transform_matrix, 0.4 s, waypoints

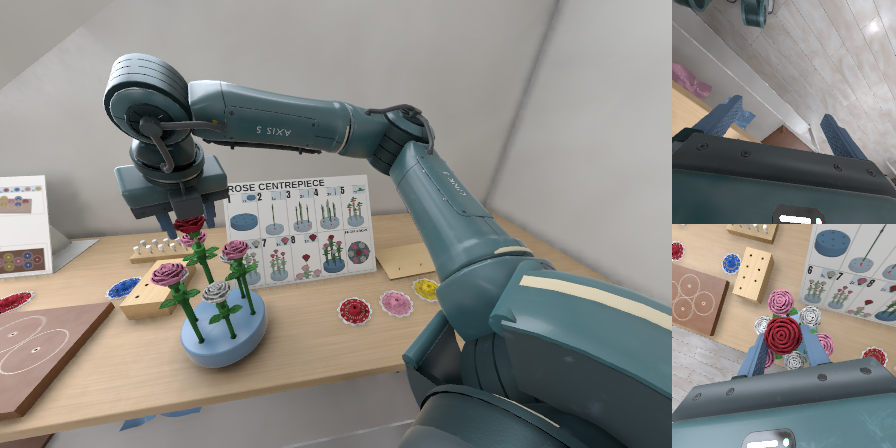R 495 -103 290, 49 -2 -87, -6 -100 -1, 45. L 338 331 189, 0 0 -100, 0 100 0, 110. Base. Head -43 30. Camera 96 -61 476, 64 -59 -50, -68 -73 0
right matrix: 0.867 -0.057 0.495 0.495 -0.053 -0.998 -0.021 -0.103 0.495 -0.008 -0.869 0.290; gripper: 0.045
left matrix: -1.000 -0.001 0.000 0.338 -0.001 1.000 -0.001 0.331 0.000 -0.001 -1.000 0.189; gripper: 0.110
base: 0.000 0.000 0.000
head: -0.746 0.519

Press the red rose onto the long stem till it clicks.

right matrix: 0.867 -0.057 0.495 0.495 -0.053 -0.998 -0.021 -0.103 0.495 -0.008 -0.869 0.284; gripper: 0.035
left matrix: -1.000 -0.001 0.000 0.338 -0.001 1.000 -0.001 0.331 0.000 -0.001 -1.000 0.188
head: -0.745 0.520
